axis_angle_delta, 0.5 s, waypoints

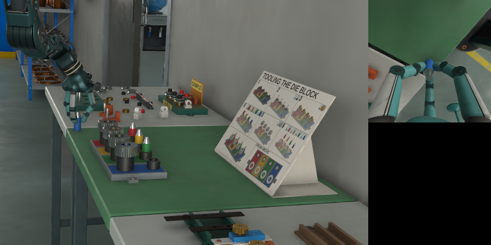R 304 338 841, 0 -1 -100, -100 -7 0, 18, tips 0 -19 152, 14 8 152, -15 8 152. Base. Camera 25 -1561 1296, 31 92 -23, 95 -31 6

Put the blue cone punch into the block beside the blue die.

position: 0.2 -0.2 1.6; rotation: 0.45 -0.01 -0.89 1.1; gripper: 0.3; thumb: 0.0 0.8 -0.3; index: -1.0 -0.6 -0.6; middle: 1.2 -0.7 -0.7
base: 0.0 0.0 0.0
